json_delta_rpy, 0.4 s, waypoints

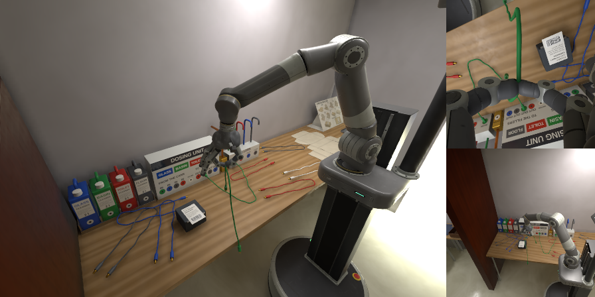R 526 -309 363, 4 -7 -100, 91 -41 6, 0, tips 0 -14 158, 30 95 176, 0 5 161, -30 94 176. Base. Camera 941 273 841, -50 -72 -48, -81 58 -1

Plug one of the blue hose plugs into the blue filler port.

{"arm": {"position": {"x": -0.1, "y": 0.6, "z": -0.3}, "thumb": {"thumb_x": 0.0, "thumb_y": 16.9, "thumb_z": -11.2}, "index": {"index_x": 0.0, "index_y": 0.1, "index_z": -0.1}, "middle": {"middle_x": 0.0, "middle_y": -26.9, "middle_z": -21.1}, "ring": {"ring_x": 0.0, "ring_y": 0.5, "ring_z": -0.5}}}
